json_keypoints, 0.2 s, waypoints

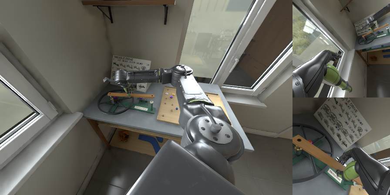R 524 -386 162, -6 -4 -100, 57 -82 0, 21, tips 14 28 124, 23 63 125, 6 63 125, -10 42 56, -22 42 51. L 207 271 499, 24 -11 -97, -87 43 -26, 96, tips 15 12 123, 21 -106 124, 4 -106 125, -13 -107 122, -28 -104 102. Base. Head -48 42. Camera 77 -62 618, 50 -55 -67, -74 -67 0
{"right": {"points": [531.5, -380.7, 282.0, 512.7, -368.9, 162.3, 536.0, -402.2, 162.3], "thumb": [14.4, 27.7, 124.2], "index": [23.4, 63.2, 125.0], "middle": [6.4, 63.4, 124.8], "ring": [-10.0, 42.1, 56.1], "little": [-21.8, 41.8, 50.9]}, "left": {"points": [178.3, 283.8, 615.1, 156.4, 295.9, 484.2, 256.7, 246.0, 514.2], "thumb": [15.1, 12.0, 123.1], "index": [21.1, -105.7, 124.2], "middle": [4.0, -106.2, 125.3], "ring": [-12.6, -106.9, 121.5], "little": [-28.2, -104.4, 102.2]}, "base": [0.0, 0.0, 0.000], "head": [-0.836, 0.734]}

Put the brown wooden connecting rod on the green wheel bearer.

{"right": {"points": [532.4, -380.6, 282.0, 517.8, -374.9, 162.3, 532.6, -396.0, 162.3], "thumb": [16.6, 49.2, 117.4], "index": [21.7, 53.2, 122.2], "middle": [5.5, 54.3, 121.2], "ring": [-10.5, 41.7, 56.7], "little": [-21.1, 41.0, 51.5]}, "base": [0.1, 0.0, 0.000]}
